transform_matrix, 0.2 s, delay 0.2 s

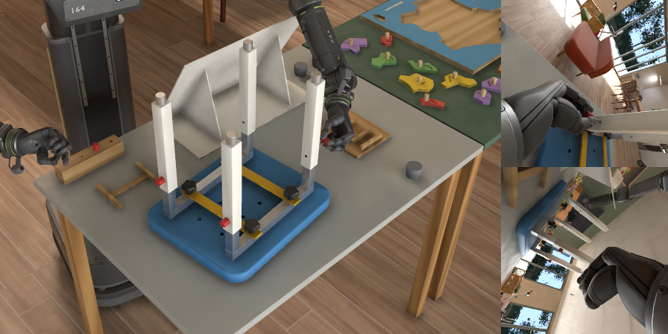R 476 -231 180, 99 14 -3, -12 96 26, 0, tips 18 37 67, 15 40 105, 5 37 63, -8 34 56, -18 33 50. L 648 341 149, 38 -92 2, -80 -32 50, 7, tips 14 -27 104, 20 -45 105, 6 -49 105, -9 -36 47, -18 -35 43. Base. Camera 1703 -434 1203, -66 36 -66, 47 88 1
right matrix: -0.060 -0.125 0.990 0.476 0.259 0.956 0.136 -0.231 -0.964 0.264 -0.025 0.180; gripper: 0.000; thumb: 0.018 0.037 0.067; index: 0.015 0.040 0.105; middle: 0.005 0.037 0.063; ring: -0.008 0.034 0.056; little: -0.018 0.033 0.050
left matrix: 0.455 -0.804 0.382 0.648 0.206 -0.322 -0.924 0.341 0.866 0.499 0.019 0.149; gripper: 0.007; thumb: 0.014 -0.027 0.104; index: 0.020 -0.045 0.105; middle: 0.006 -0.049 0.105; ring: -0.009 -0.036 0.047; little: -0.018 -0.035 0.043
base: 0.000 0.000 0.000

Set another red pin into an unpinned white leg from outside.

right matrix: -0.060 -0.125 0.990 0.476 0.259 0.956 0.136 -0.230 -0.964 0.264 -0.025 0.180; thumb: 0.017 0.037 0.068; middle: 0.005 0.036 0.063; ring: -0.008 0.033 0.056
left matrix: 0.455 -0.804 0.382 0.651 0.206 -0.322 -0.924 0.334 0.866 0.499 0.020 0.149; gripper: 0.000; thumb: 0.015 -0.040 0.100; index: 0.019 -0.042 0.104; middle: 0.004 -0.040 0.100; ring: -0.009 -0.035 0.047
